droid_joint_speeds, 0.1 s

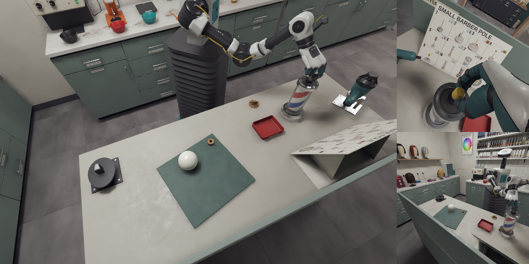R joints 56 -7 84 -21 -100 37, 639 -219 279, 17 17 -97, 78 -63 2, 14, tips 14 32 123, 26 61 125, 9 60 126, -10 43 56, -22 42 51. Torso joints 370. Base. Camera 503 -1049 841, -28 50 -82, 90 44 -4

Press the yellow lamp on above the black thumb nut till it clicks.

[0.00, 0.01, 0.01, 0.01, 0.00, 0.00, 1.00, -0.024, -0.174, 0.080, 0.028, 0.085, 0.035, 0.021, 0.095, 0.050, 0.000, 0.000, 0.000, 0.000, 0.000, 0.000, 0.001, 0.000, 0.000, 0.00]
